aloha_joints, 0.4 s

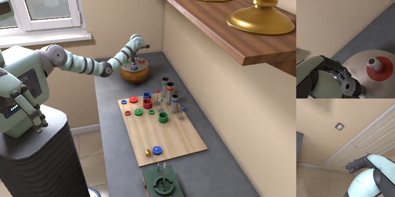R joints 124 67 -70 69 135 -121 73, 497 -261 632, 0 0 -100, 100 0 0, 81, tips 13 -10 103, 18 89 104, 3 90 105. L joints 28 46 75 61 -9 -113 95, 159 805 150, 1 0 -100, 77 -64 0, 37, tips 12 -15 105, 20 -64 106, 5 -64 105. Torso joints 353. Base. Camera 841 -446 920, -33 71 -62, 91 42 0
[0.483, 0.799, 1.303, 1.060, -0.162, -1.971, 1.656, 0.45, 0.012, -0.015, 0.105, 0.020, -0.064, 0.106, 0.005, -0.064, 0.105, 2.161, 1.169, -1.229, 1.212, 2.354, -2.112, 1.268, 1.00, 0.013, -0.010, 0.103, 0.018, 0.089, 0.104, 0.003, 0.090, 0.105, 0.353, 0.000, 0.000, 0.000]

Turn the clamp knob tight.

[0.645, 0.966, 1.381, 0.667, -0.377, -2.060, 2.137, 0.33, 0.012, -0.020, 0.105, 0.020, -0.059, 0.106, 0.005, -0.059, 0.105, 2.161, 1.172, -1.229, 1.214, 2.356, -2.112, 1.268, 1.00, 0.013, -0.010, 0.103, 0.018, 0.089, 0.104, 0.003, 0.090, 0.105, 0.353, 0.000, 0.000, 0.000]
